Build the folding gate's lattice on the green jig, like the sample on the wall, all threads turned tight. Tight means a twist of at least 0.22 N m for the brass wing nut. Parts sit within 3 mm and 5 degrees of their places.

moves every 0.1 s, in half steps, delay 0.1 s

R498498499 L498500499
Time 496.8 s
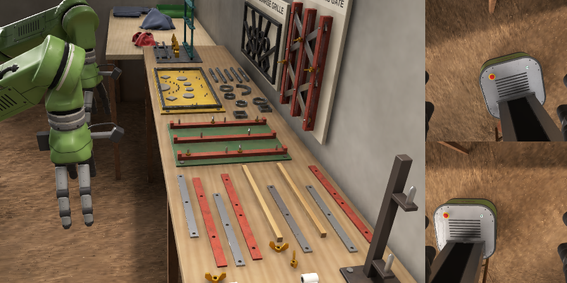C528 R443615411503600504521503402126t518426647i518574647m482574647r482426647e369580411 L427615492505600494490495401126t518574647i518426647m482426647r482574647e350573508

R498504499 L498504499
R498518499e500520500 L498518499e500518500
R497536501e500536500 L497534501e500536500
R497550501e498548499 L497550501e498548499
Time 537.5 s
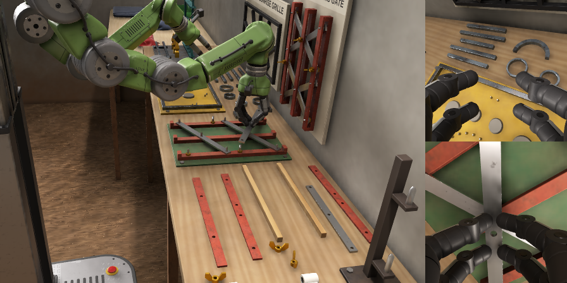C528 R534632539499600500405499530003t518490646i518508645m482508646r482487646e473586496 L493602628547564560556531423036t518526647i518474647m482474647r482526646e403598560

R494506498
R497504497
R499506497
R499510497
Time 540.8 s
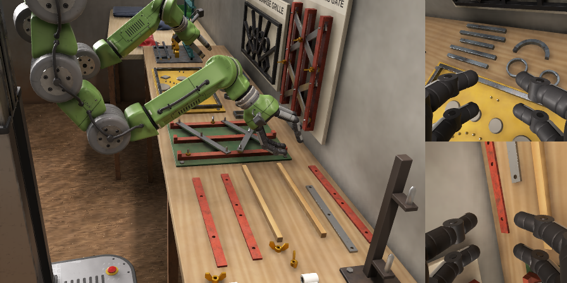C528 R557623483570570490429571497035t518474647i518526647m482526647r482475647e445609469 L493602628547564560556531423036t518526647i518474647m482474647r482526646e403598561

R545504399484494541500
R543504405490492549500
R541504410497492554500
R539510416504490556500
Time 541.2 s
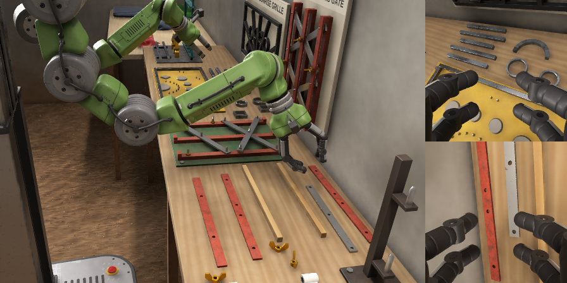C528 R566625463545588487411544488035t518474647i518526647m482526647r482475647e466598466 L493602628547564560556531423036t518526647i518474647m482474647r482526646e403598561

R537514422509490556500
R532526431512490553500
R524538441512490544500
R517546457510494533500
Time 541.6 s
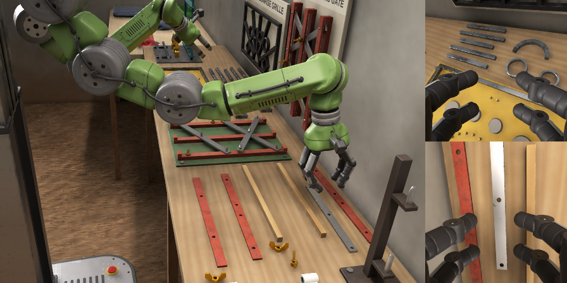C528 R572631449510599497402509483035t518474647i518526647m482526647r482475647e489579457 L494602628547564560556531423036t518526647i518474647m482474647r482526646e403598560

R510544472507496522500
R503534486
R499520496501498503500
R497510501
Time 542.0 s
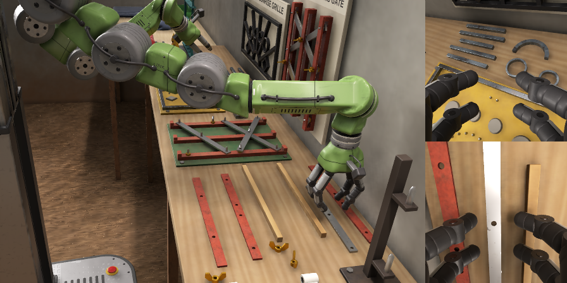C528 R573639445499600500402499481035t518474647i518526647m482526647r482475647e497571454 L494602628547564560556531423036t518526647i518474647m482474647r482526646e403598560

hold
hold
hold
R499510502500502500500t500504500i500497500m500496500r500503500
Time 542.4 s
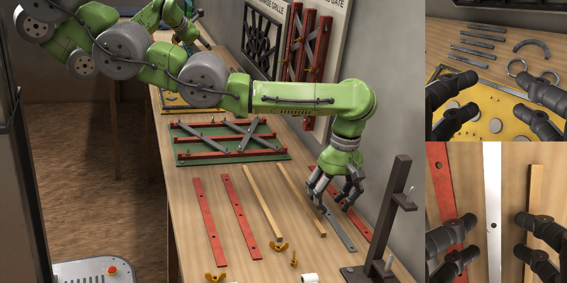C528 R574639445500600500402500481035t518474647i518526647m482526647r482475647e497571454 L493602628547564560556531423036t518526647i518474647m482474647r482526646e403598560

R499520504t500506500i500495500m500494500r500505500
R499526504t500506500i500495500m500494500r500505500
R499524502499502497500t500506500i500495500m500494500r500505500
R497520501t500506500i500495500m500494500r500505500
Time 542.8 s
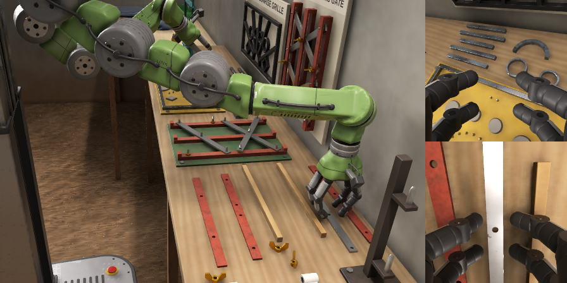C528 R574643446499600500402499482025t518481647i518521647m482520647r482479647e498570454 L493602628547564560556531423036t518526647i518474647m482474647r482526646e403598560

R497512501t500506500i500494500m500494500r500505500
Rt500506500i500494500m500494500r500505500
Rt500501500i500494500m500494500r500505500
Ri500494500m500499499r500505500
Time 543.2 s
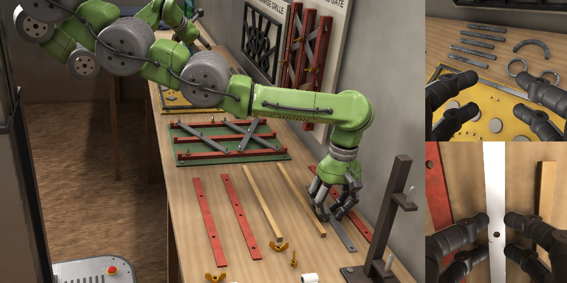C528 R574645446500600500402500482013t518486647i518515647m482515647r482485647e498571454 L493602628547564560556531423036t518526647i518474647m482474647r482526646e403598560

Rt500500499i500499499r500505500
Rt500508497i500491496m500490496r500508497
Rt500509497i500490496m500489496r500508496
Rm500489497
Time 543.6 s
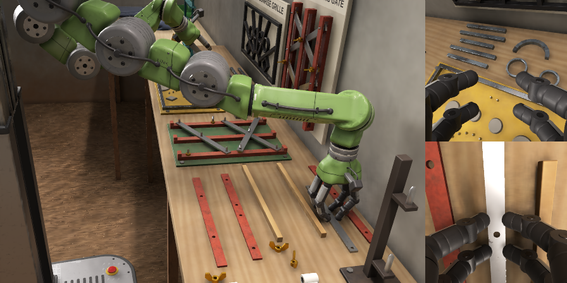C528 R575645446500600500402500483009t518488646i518513646m482513646r482488647e498571454 L493602628547564560556531423036t518526647i518474647m482474647r482526646e403598560

hold
Rt500504499i500492497m500491497r500508497
R496504501t500505498i500491496m500490496r500509496
R494496500t500506497i500489495m500489495r500511495
R490484503t500507497i500488495m500487495r500512495
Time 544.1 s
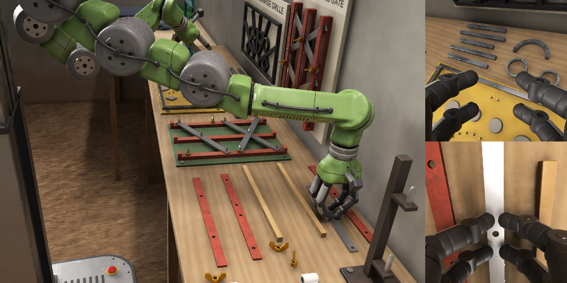C528 R575645446501600500402501483003t519491645i518510646m482510646r482489646e498571454 L493602628547564560556531423036t518526647i518474647m482474647r482526646e403598561

R486462510i500487494m500486494r500513494
R478442522500504500500t500509496i500486493m500485493r500515493
R461434541500506500500i500484492m500484492
R445436557500510500500t500511495i500483492m500483492r500517492
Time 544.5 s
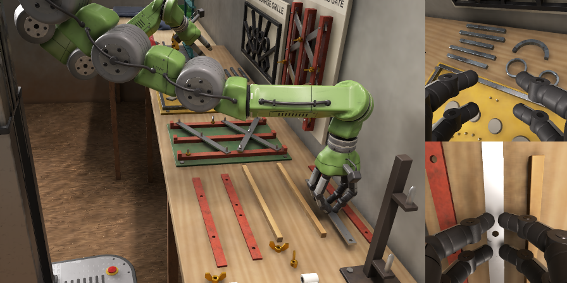C528 R572637449500600500401500484003t519491646i518510646m482510646r482489646e493576457 L494602628547564561556531423036t518526647i518474647m482474647r482526646e403598560

R433450572499512502500i500482491m500481490r500519491
R425464582501514503500t500512494i500481490m500480490r500520490
R422478587501514503500t500513493i500480489m500479489r500521489
R419486589501514503500t500514493i500478489m500478488r500522489
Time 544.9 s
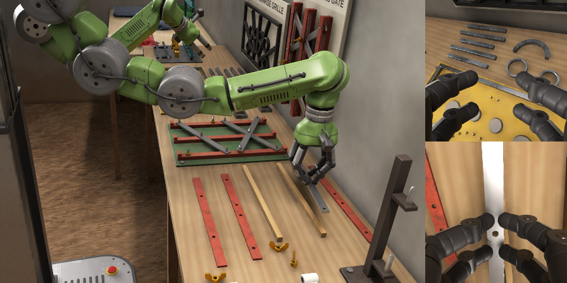C528 R560629461501600500400501491003t519491646i518510646m482510646r482489646e484582462 L493602628547564561556531423036t518526647i518474647m482474647r482526646e403598560

R419490589499514502500t500515492i500477488m500477487r500523488
R419492589499514502500t500516492i500476487m500475487r500525487
R418494591501514503500t500517491i500475486m500474486r500526486
R417496590501514503500i500474485m500473485r500527485
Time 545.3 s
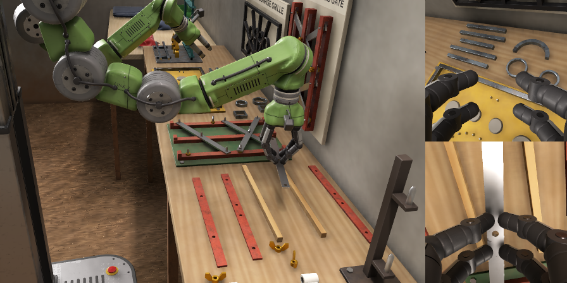C528 R542627481501600500400501502003t519491646i518510646m482510646r482489646e468589471 L493602628547564561556531423036t518526647i518474647m482474647r482526646e403598560

R417498588501516503500t500518490i500473484m500472483r500528484
R419498589501516503500t500519489i500472483m500471482r500529483
R420500587500514500500t500520489i500471482m500470481r500530482
R419500589500514500500t500521488i500470481m500469480r500531481
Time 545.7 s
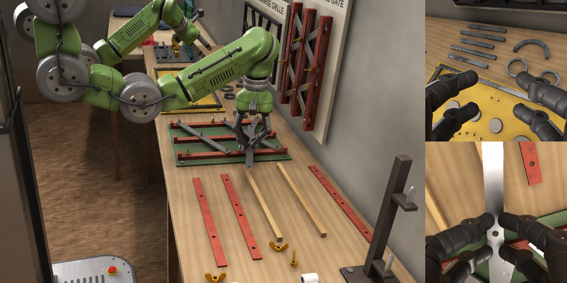C528 R526627499500600500401500513002t519491646i518510646m482510646r482489646e457592475 L493602628547564561556531423036t518526647i518474647m482474647r482526646e403598561

R419502589501514503500i500469480m500468479r500532480
R420504587501514503500t500522487i500468479m500467478r500533479
R421508583502514501500t500523486i500467478m500466477r500534478
R427510579500514500500
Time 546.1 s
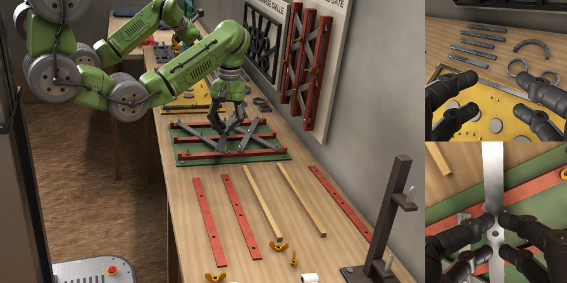C528 R510627517501600500403501523002t519491646i518510646m482510646r482489646e449594479 L493602628547564560556531423036t518526647i518474647m482474647r482526646e403598561

R438514565501510503500
R453516552501508503500
R471514530
R484512516
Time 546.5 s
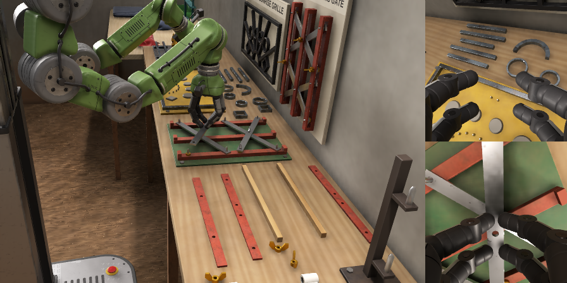C528 R499631530500600500405500530002t519491645i518510646m482510646r482489646e445596482 L493602628547564560556531423036t518526647i518474647m482474647r482526646e403598561

R492504506502502501500
R496500501
hold
hold
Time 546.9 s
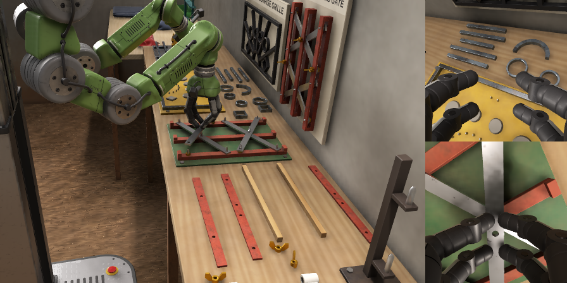C528 R497632532500600500405499531002t519491645i518510646m482510646r482489646e445597482 L493602628547564560556531423036t518526647i518474647m482474647r482526646e403598561

hold
hold
R501498496
Re489460488
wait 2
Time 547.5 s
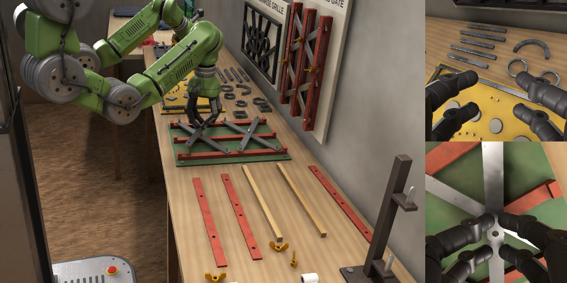C528 R498632531500600500405499531002t519491645i518510646m482510646r482489646e445597482 L493602628547564560556531423036t518526647i518474647m482474647r482526646e403598561

R496504499
R495510496501498498500
R495512496
R496512499e499504497
R498514499e500502500
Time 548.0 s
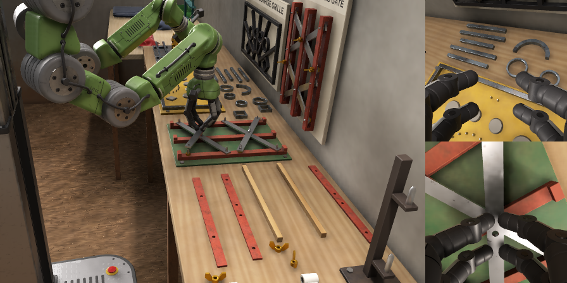C528 R497634531500600501405500530002t519491645i518510646m482510646r482489646e444599481 L493602628547564560556531423036t518526647i518474647m482474647r482526646e403598561

R498518499e499504497
R499520497e497506497
R499518497e497504497
R499512497
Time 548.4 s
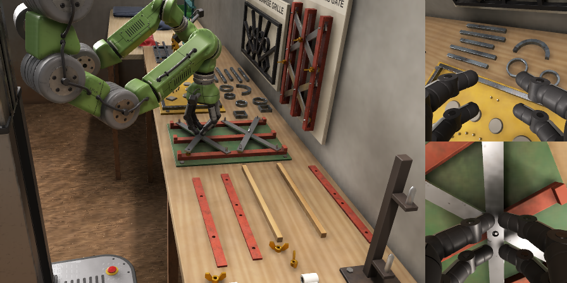C528 R497638531500600500405500530002t519492645i518510646m482510646r482489646e444600481 L493602628547564560556531423036t518526647i518474647m482474647r482526646e403598561

hold
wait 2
R499500497500500500500t500520488i500470481m500469480r500531481
Rt500505496i500487492m500487492r500514492
Rt500488500i500508499m500508499r500493499
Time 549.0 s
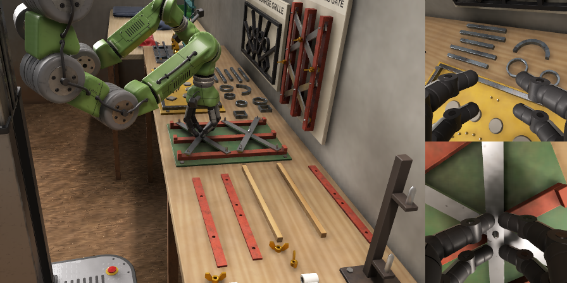C528 R497639531500600500405500530003t519492645i518510646m482510646r482489646e444600481 L493602628547564560556531423036t518526647i518474647m482474647r482526646e403598561

R499496497t500482502i500517501m500517501r500485501
R499488497t500481503i500519502m500519502r500483502
R499478496501500498500t500491501i500512501m500512501r500489501
R501464485503498492500t500498500i500504500m500504500r500496500
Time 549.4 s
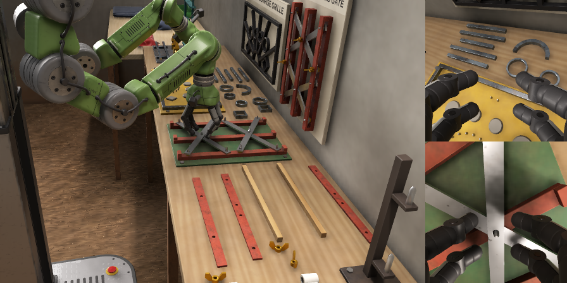C528 R497638531500600500405500530036t519474647i518525646m482525647r482475646e444600481 L493602628547564560556531423036t518526647i518474647m482474647r482526646e403598561

R506452470505496487500
R509448450506492477500
R515448431507488468500
R519462413503486461500e433502435 Le502502501
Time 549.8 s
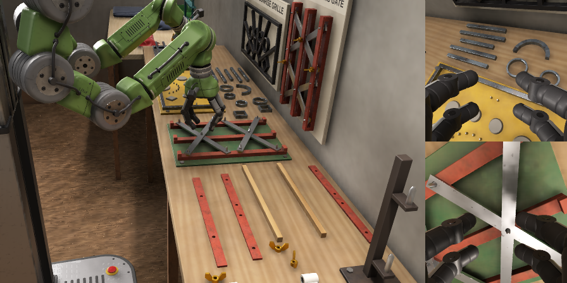C528 R499629524513599504404511527038t519473647i518527646m482527646r482473646e440599477 L493602628547564560556531423036t518526647i518474647m482474647r482526646e403598561

R523474402499486460500
R525486396494486462500
R525492395488486466500
R527496395483486475500
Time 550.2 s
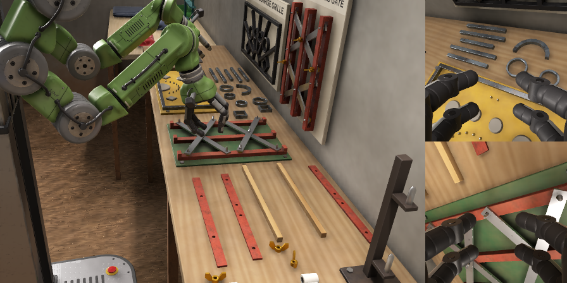C528 R506623501540591505409539515038t519473647i518527646m482527646r482473646e423601462 L493602628547564560556531423036t518526647i518474647m482474647r482526646e403599561

R528498398479486487500
R529500396477488499500
R531502396476488509500
R532506395480488521500
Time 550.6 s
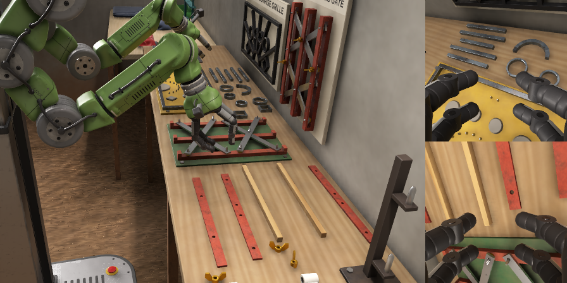C528 R511623483544590498410544502038t519473647i518527646m482527646r482473646e418601460 L493602628547564560556531423036t518526647i518474647m482474647r482526646e403599561

R534508395485486531500
R534512395492486537500
R532520399498484542500
R528534410504486539500
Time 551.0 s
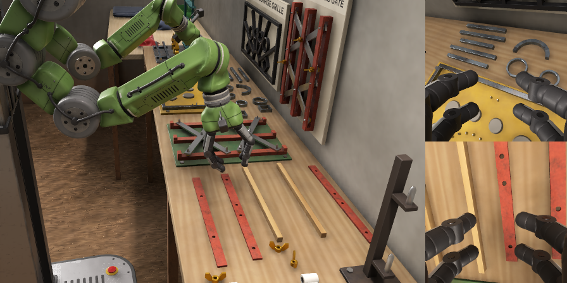C528 R517625462524597494403523489038t519473647i518527646m482527646r482473646e430596463 L493602628547564560556531423036t518526647i518474647m482474647r482526646e403599561

R523544426505488534500
R514548448507492523500
R507546467506494515500
R501536484502496507500
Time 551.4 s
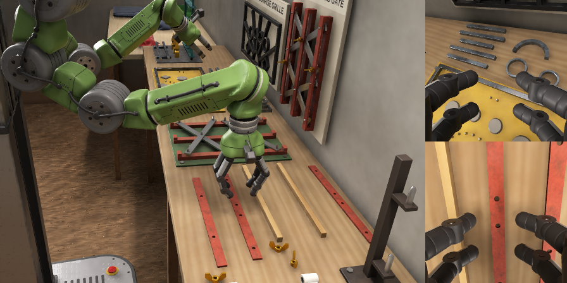C528 R521636447501600500402501482038t519473647i518527646m482527646r482473646e446591459 L494602628547564560556531423036t518526647i518474647m482474647r482526646e403599561

R499522496
R499510502
hold
hold
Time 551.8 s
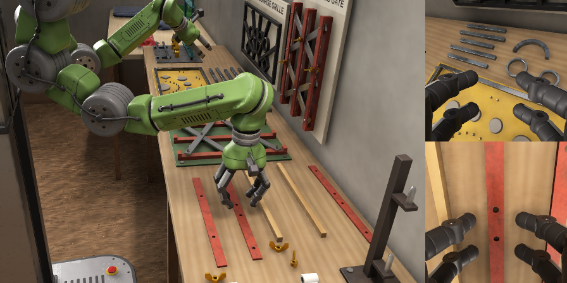C528 R521639447500600500402500481038t519473647i518527646m482527646r482473646e447592459 L493602628547564560556531423036t518526647i518474647m482474647r482526646e403599561

R498498499
R498500499t500503500i500498500m500498500r500502500
R498508499t500505500i500496500m500495500r500504500
R497518501t500505500
R497526501500502500500t500505500i500496500m500495500r500504500
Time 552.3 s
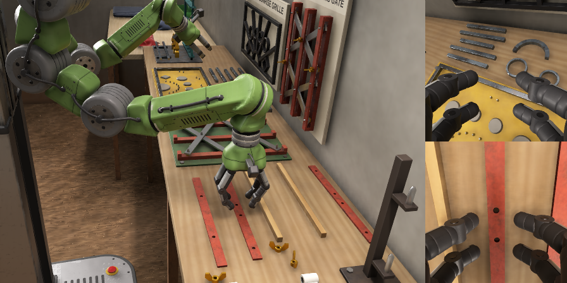C528 R522640447500600500402500481032t519477647i518525646m482524646r482476646e447593459 L493602628547564560556531423036t518526647i518474647m482474647r482526646e403599561

R497526501t500505500i500496500m500495500r500504500
R498520499500500500500t500505500i500496500m500495500r500504500
R498512499t500505500i500496500m500495500r500504500
Rt500505500i500496500m500495500r500504500
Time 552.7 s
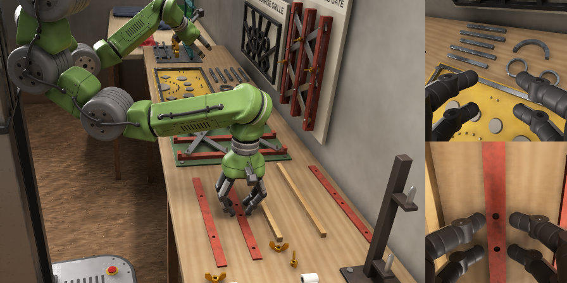C528 R521645447500600500402500482020t519484647i518520646m482518646r482481646e446595459 L493602628547564560556531423036t518526647i518474647m482474647r482526646e403599561

Rt500505500i500496500m500495500r500504500
Rt500499500i500496501m500500501r500504501
Ri500496501m500501500r500504501
Rt500499499i500495500r500505500
